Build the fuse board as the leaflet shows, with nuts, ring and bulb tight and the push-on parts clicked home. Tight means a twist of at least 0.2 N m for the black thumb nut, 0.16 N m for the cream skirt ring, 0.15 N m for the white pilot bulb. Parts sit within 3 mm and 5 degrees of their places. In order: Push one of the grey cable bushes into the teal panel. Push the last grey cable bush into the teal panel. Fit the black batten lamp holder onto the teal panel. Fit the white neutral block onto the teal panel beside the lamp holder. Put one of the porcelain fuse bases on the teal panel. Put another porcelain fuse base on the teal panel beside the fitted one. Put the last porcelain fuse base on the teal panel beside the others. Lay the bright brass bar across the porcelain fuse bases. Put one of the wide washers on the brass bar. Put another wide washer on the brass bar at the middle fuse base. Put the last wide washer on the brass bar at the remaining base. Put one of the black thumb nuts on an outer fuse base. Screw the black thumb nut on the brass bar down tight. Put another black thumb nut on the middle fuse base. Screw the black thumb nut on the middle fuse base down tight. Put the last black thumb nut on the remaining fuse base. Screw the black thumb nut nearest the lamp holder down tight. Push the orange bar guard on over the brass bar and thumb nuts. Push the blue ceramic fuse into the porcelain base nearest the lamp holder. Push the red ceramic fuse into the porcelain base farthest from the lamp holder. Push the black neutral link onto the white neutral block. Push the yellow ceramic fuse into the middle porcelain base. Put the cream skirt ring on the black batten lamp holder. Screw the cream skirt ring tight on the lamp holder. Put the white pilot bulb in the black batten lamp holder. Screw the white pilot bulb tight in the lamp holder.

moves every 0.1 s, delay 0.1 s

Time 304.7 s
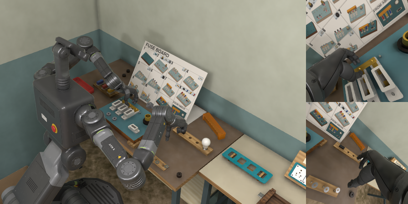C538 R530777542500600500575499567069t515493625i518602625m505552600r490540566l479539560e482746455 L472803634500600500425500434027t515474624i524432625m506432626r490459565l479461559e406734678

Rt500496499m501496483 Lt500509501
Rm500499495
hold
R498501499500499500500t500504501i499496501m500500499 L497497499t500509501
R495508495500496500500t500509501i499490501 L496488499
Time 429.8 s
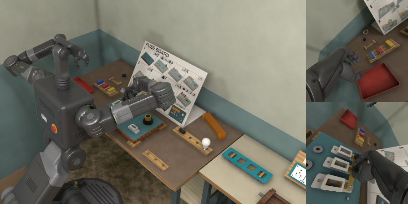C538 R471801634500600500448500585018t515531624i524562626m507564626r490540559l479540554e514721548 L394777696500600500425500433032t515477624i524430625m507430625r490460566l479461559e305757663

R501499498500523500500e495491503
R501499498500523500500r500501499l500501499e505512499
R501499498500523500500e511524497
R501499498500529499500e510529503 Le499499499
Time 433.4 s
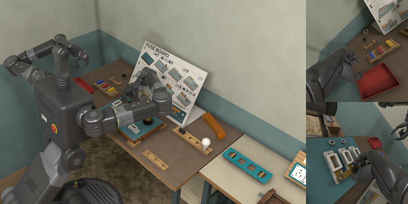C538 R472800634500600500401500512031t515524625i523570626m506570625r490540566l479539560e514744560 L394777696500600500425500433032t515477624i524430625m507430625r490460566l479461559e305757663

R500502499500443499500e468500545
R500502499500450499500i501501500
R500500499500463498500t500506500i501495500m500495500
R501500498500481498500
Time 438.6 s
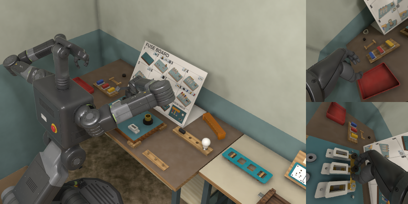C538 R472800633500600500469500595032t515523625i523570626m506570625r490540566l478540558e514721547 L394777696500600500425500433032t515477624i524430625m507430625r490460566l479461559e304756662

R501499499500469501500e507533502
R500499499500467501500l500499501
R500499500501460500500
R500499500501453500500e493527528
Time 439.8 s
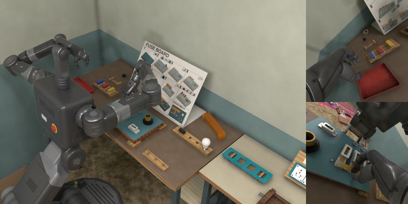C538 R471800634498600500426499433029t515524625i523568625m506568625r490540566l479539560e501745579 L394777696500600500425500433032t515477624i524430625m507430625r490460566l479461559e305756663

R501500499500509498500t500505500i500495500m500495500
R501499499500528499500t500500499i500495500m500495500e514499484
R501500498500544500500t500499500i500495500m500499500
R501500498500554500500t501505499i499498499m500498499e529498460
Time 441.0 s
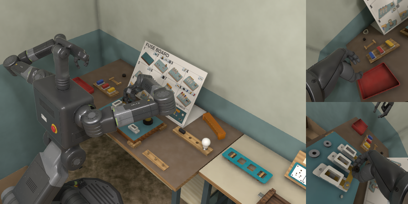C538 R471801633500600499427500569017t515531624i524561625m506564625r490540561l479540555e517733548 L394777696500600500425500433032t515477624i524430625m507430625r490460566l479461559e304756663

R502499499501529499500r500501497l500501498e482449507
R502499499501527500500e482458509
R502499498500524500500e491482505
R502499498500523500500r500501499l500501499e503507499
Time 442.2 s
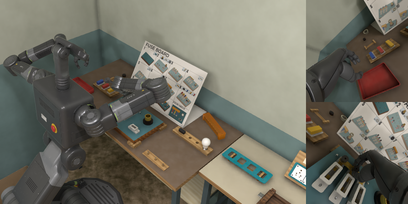C538 R471801634499600500567501574017t516532624i524562626m506564626r490543556l478542551e510726563 L394777696500600500426500433032t515477624i524430625m507430625r490460566l479461559e305756663

R501499497499554499500e470501540
R501499497499546499500t498510497i499494498m500493497
R500498496499528499500t500504499i500498500m500497499
R500499496t501500499i500501500m500501500
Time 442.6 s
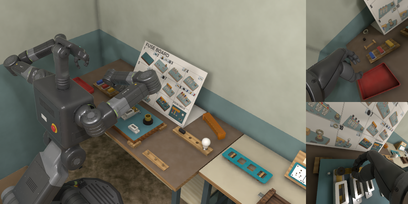C538 R471801634499600501600500508017t516530624i524561625m506563625r490543556l478542551e499727578 L394777696500600500425500433032t515477624i524430625m507430625r490460566l479461559e305756663

Rt501499500i500502500m499501500
R500499497t500499500i500502500m499502500
Rt499499500i500502500m500503500
Rt499496500i500506500m500505500r500499501l500500501
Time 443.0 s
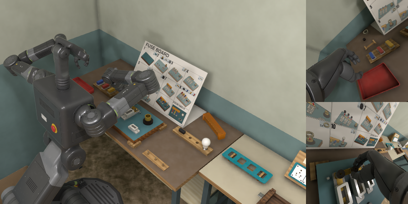C538 R472801634500600500600500498021t518528624i525564626m506565625r490543556l478542551e498728580 L394777696500600500425500433032t515477624i524430625m507430625r490460566l479461559e305756663

Rt498495500i499507500r500498504l501498503
R500499499500497500500t498497500i499504500r500499503l501497504
R500497499500483500500r500499506l500499504
R501495499500467500500m501500500l500500503e513487481
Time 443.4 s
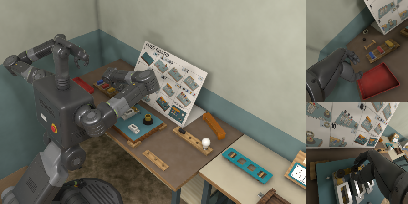C538 R471801634500600500600500500031t516524624i524570626m506570625r490541559l479540554e498728580 L394777696500600500425500433032t515477624i524430625m507430625r490460566l479461559e305756663

R501496499501454501500r500500504l500500503e520485470
R500498498500445501500r500500502e526490461
R500500498500441500500r500500502l500500502
R501499498501440500500e527499451
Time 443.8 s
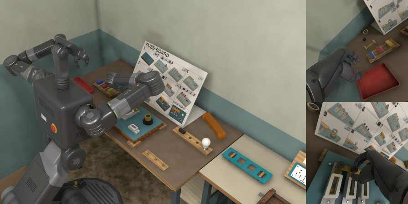C538 R471800634499600500583501556031t516525624i524570626m507570625r490541564l478540558e505723569 L394777696500600500425500433032t515477624i524430625m507430625r490460566l479461559e305756663

R500499498501443500500l501500501
R500499498501447500500t499498500r500499501
R500500499500455501500l501499501e505489477
R501499499500464501500
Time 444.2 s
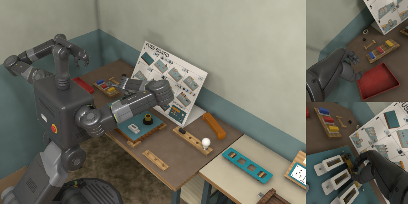C538 R471800633501600499517501599031t515524624i524570626m507570625r490541566l479540559e514723551 L394777696500600500425500433032t515477624i524430625m507430625r490460566l479461559e305757663

R501498500501470501500
R501499499501473501500
R502499500501473500500e502506498
R502499500500472500500
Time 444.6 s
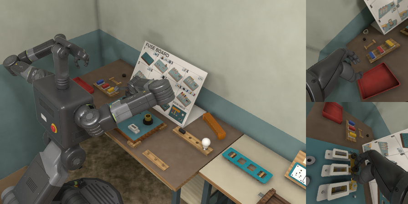C538 R471800633500600500471500596032t515523624i524570626m507570625r490540566l479539560e514719548 L394777696500600500426500433032t515477624i524430625m507430625r490460566l479461559e304756662

R500499500500470500500
R500500499500469501500
R501499499501467500500
R501500499500458500500e498531520
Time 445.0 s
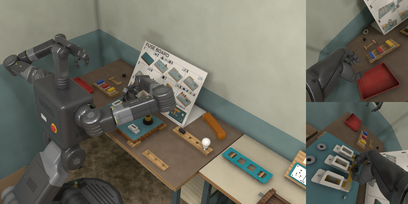C538 R472800634500600500435500576032t515523624i524570626m507570625r490540566l479539560e517731547 L394777696500600500425500433032t515477624i524430625m507430625r490460566l479461559e304756662

R500500499500449500500
R499499500500443500500e484521543
R500498500501441500500
R500501499500440500500e471507551
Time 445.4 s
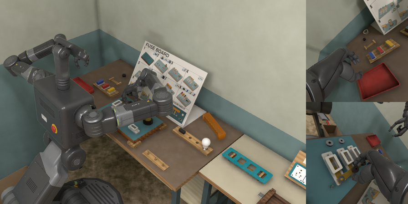C538 R472800634500600500402500519032t515523624i524570626m507570625r490540566l479539560e514742558 L394777696500600500425500433032t515477624i524430625m507430625r490460566l479461559e305757663

R500503499500441499500
R499503499500446499500
R500501499500455499500t500503500i500498500m500497500e473497533
R501500498499473498500t500505500i500496500m500495500
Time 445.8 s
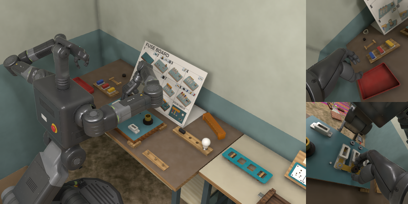C538 R472800634499600501414499449031t515523624i523568625m507570625r490540566l479539560e503745576 L394777696500600500425500433032t515477624i524430625m507430625r490460566l479461559e305756663

R501500498500493498500i500495500m500496500
R501500498500516498500t500504500i500495500m500495500
R501500498500534499500t500499500i500495500m500495500
R501500498500548500500i500495500m499500500e526501468
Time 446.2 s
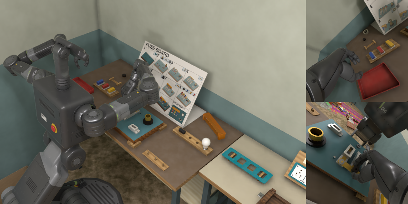C538 R472801634500600500428500431021t515527624i523563625m507564625r490540566l479539560e501744579 L394777696500600500425500433032t515477624i524430625m507430625r490460566l479461559e305756663

R501499499500555500500t501501500i501500500m500498499
R501499500500560500500t501508499i500498499m500496498r500500499l500500499e529493453
R500499500501560500500t501513497i499496498m500492497r500500497l500500497
R501499500501558500500t501514496i498494498m499490497l501500497e520482455
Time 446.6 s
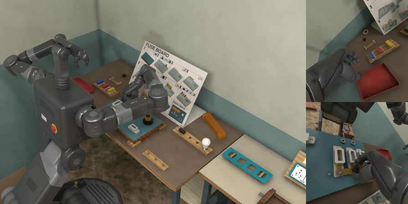C538 R472801633500600499400500497020t515528624i524561625m507565626r490540566l479539560e512744564 L394777696500600500425500433032t515477624i524430625m507430625r490460566l479461559e305757663

R501498500501555500500i498494498r500500497
R501498500501547500500i498493498r500500497l501501497
R501498500502537500500i499493498m500490496e499462485
R502498499501531500500r500500497l500500498
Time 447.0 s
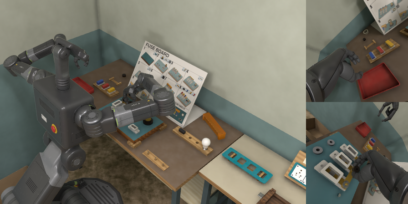C538 R471801633500600499425501567018t516530624i524561625m506564626r490540562l479539556e517735549 L394777696500600500425500433032t515477624i524430625m507430625r490460566l479461559e305757663

R502499499501529500500r500501497l500500498e486452503
R502499499501528500500
R502498498500526500500e481460510
R502499498499523500500t500512497r500501498l500501498e492485505
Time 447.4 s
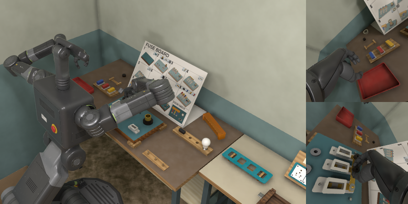C538 R471801634499600500459499591017t516530624i524560625m506564626r490540559l479540553e512717549 L394777696500600500426500433032t515477624i524430625m507430625r490460566l479461559e305757663

R502499498500523499500e504508499
R502499498500523499500e510521497
R502499498500527499500m499489496r499501499l500501499e512529500
R503499499500537499500
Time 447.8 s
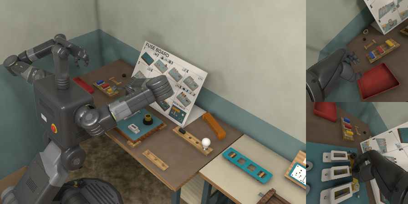C538 R471801633499600500490500600017t515531624i524561625m507565626r490541557l478541551e512717550 L394777696500600500425500433032t515477624i524430625m507430625r490460566l479461559e305757663

R503499499500547499500
R502499498500555499500t499511497i498492498m500488496r500501499
R502499498500559499500e477503547
R502499498500561499500
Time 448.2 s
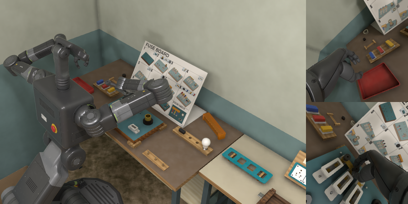C538 R471801634499600500550501587017t516531624i525561626m506565626r490542556l478541551e512725558 L394777696500600500425500433032t515477624i524430625m507430625r490460566l479461559e305757663

R502499497499560499500e469504547
R501499496499554499500e471503539
R501499496499546499500t498510497i498494498m500491497e474502531
R501499496499528499500t499504499i499498499m500497499
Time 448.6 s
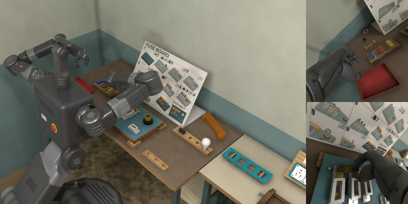C538 R471801634499600501597501523017t516530624i525561626m506564626r490543556l478541551e501726576 L394777696500600500425500433032t515477624i524430625m507430625r490460566l479461559e305756663

R500499496499509499500t499500500i500501500m500501500
R500497496499487499500t500499500i500501500m500502500
R500496496500469500500t499499500i500502500m500502500
R501496497500454500500t500498500i500501500m500502500e520487471
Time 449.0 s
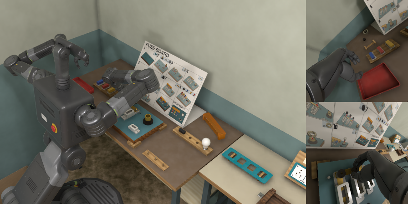C538 R471801634500600500600500506021t517528625i525563626m507565627r490543556l478541551e498726579 L394777696500600500425500433032t515477624i524430625m507430625r490460566l479461559e305757663

R501497498500444500500t500495500i499505500m500505500r500500501l500500501e524487462
R500498499500439499500t499496500i499507499m500505499r500500503l500499504
R500499498501440500500i499505499m500503499r500497505l501497504
R500499498501442500500m500500499r500498506l500499504e522499455
